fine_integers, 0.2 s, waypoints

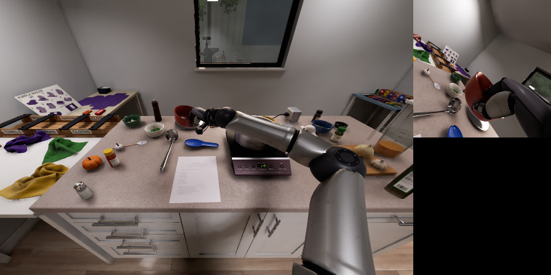R 654 -134 1167, 48 31 -82, 81 21 55, 0, tips 14 33 104, 18 43 106, 7 42 103, -10 41 101. Base. Head -19 35. Camera 134 -30 1466, 77 -26 -58, -32 -95 0
65396,-13360,116703,16544,22735,8197,0,1373,3303,10404,1795,4321,10568,668,4189,10314,-966,4099,10089,0,0,0,-3278,6182

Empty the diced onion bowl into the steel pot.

65724,-6437,114807,14125,24273,8067,3,1191,7189,7716,1417,1757,9067,376,3346,9814,-910,3625,9849,-34,25,-1,-3221,6185
